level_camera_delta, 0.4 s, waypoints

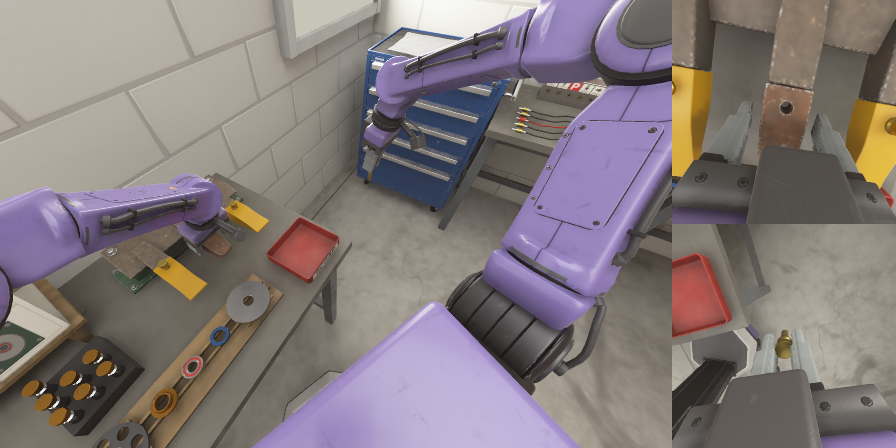R 93 416 519, -14 98 10, 59 0 81, 18. L -327 534 359, -29 94 18, 52 0 85, 68. Base. Camera 1431, 0 79 61, 100 0 0

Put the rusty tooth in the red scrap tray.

R500500499499499500482 L500501500501500499460 B500500500
